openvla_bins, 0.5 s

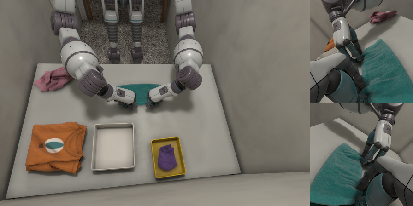R -148 7 862, -9 42 90, 99 10 6, 12, tips 21 41 154, 30 73 155, 6 73 155. L -1 -3 887, -17 42 89, 92 -25 29, 14, tips 21 -39 153, 30 -73 155, 6 -74 155. Base. Camera 822, 13 -41 -90

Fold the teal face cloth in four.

132 128 128 128 128 128 0 129 134 128 128 121 127 128 122 128 124 129 127 128 128 128 1 127 121 128 128 136 128 128 134 128 128 128 128
